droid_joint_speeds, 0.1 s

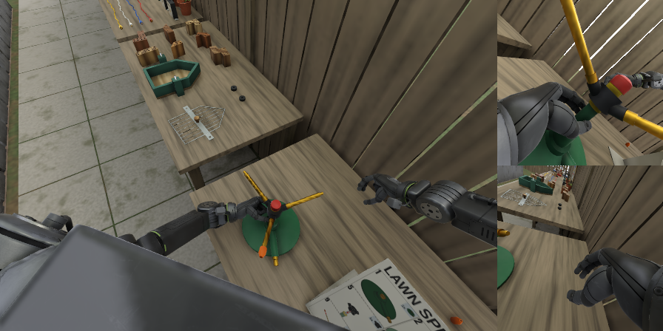R joints 71 56 -107 97 61 -19 42, 510 -200 174, -9 26 -96, 94 35 1, 29, tips 13 18 104, 20 60 105, 6 60 105, -8 34 55, -18 33 50. L joints 4 20 -34 62 143 -52 -46, 390 38 99, -19 -98 -4, -98 20 -1, 16, tips 13 -25 104, 21 -53 105, 6 -53 105, -9 -36 47, -18 -35 43. Torso joints 911. Base. Camera 121 21 769, 52 19 -83, 33 -94 0

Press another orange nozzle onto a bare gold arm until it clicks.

[-0.49, 0.36, 0.51, 0.09, -0.77, -0.77, 1.52, 0.64, 0.000, 0.000, 0.000, 0.000, 0.000, 0.000, 0.000, 0.000, 0.000, 0.000, 0.000, 0.000, 0.000, 0.000, 0.000, 0.01, 0.00, 0.00, -0.01, 0.00, 0.00, 0.00, 0.99, 0.000, 0.000, 0.000, 0.000, 0.000, 0.000, 0.000, 0.000, 0.000, 0.000, 0.000, 0.000, 0.000, 0.000, 0.000, 0.000, 0.000, 0.000, 0.00]
